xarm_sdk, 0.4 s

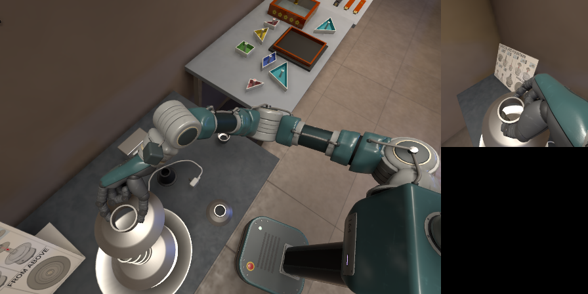R 593 149 436, -24 68 -69, 95 33 -1, 31, tips 15 14 124, 15 77 125, 6 45 63, -10 43 56, -22 42 50. Base. Camera 418 161 898, 9 -46 -88, -93 -35 8
arm.set_servo_cartesian([593.5, 149.4, 435.6, -179.1, -46.2, 108.4])
arm.set_gripper_position(277)
arm.move_thumb(15.3, 14.4, 124.3)
arm.move_index(15.2, 76.7, 125.2)
arm.move_middle(6.3, 44.8, 62.7)
arm.move_ring(-10.1, 43.1, 55.7)
arm.move_little(-22.0, 42.1, 50.4)
base.move(0.0, 0.0, 0.0)

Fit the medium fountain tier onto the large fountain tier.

arm.set_servo_cartesian([586.0, 216.2, 401.9, -179.3, -46.3, 111.0])
arm.set_gripper_position(140)
arm.move_thumb(17.5, 32.5, 121.3)
arm.move_index(17.0, 58.9, 122.3)
arm.move_middle(6.3, 44.8, 62.6)
arm.move_ring(-10.2, 43.3, 55.6)
arm.move_little(-21.6, 42.1, 50.3)
base.move(0.1, 0.0, 0.0)
